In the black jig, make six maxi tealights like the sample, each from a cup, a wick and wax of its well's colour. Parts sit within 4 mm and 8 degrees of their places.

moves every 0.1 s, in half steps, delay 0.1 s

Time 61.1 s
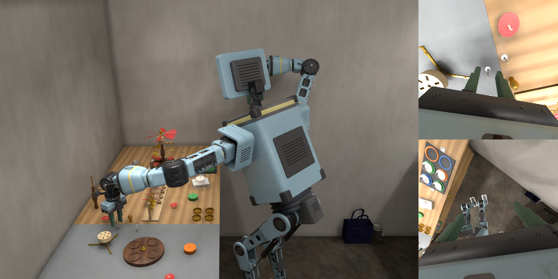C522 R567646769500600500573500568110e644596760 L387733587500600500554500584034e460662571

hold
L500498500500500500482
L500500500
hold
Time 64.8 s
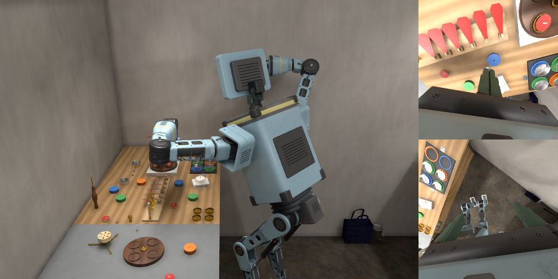C522 R567646769500600500573500568110e644596759 L448704686500600499554501584001e439651610

L556524588e485488597
L556526588
L556526588
L554528587
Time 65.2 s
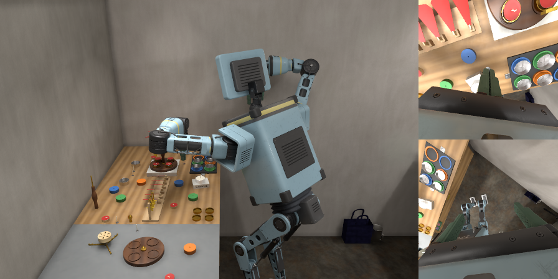C522 R567646769500600500573500568110e644596759 L461710706500600499554501584001e437650633

L554530587
L553530583e519504598
L543528568e520504580
L532526550
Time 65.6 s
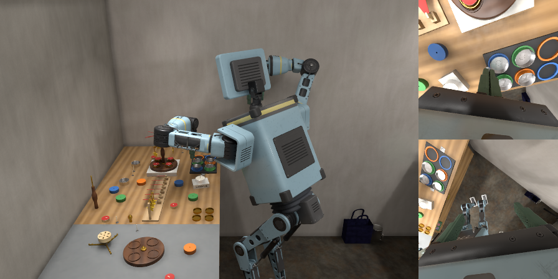C522 R567646769500600500573500568110e644595759 L472716724500600499554501584001e441652654

L518526528
L506518513
L501512504
L500506500
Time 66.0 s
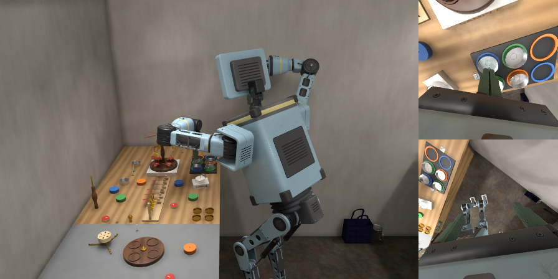C522 R567646769500600500573500568110e644595759 L474720728500600500554500584001e442654658

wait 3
L500500500
hold
hold
L500512500
L500524500
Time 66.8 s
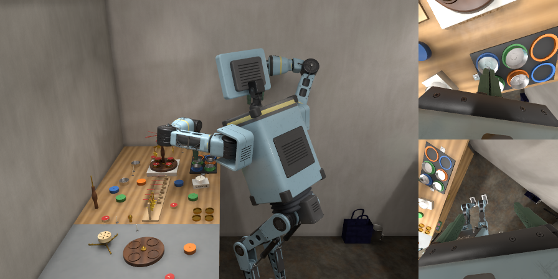C522 R567646769500600500573500568110e644595760 L474722728500600500554500584001e442655658

L500534500
L500538500
L500532500
L500520500
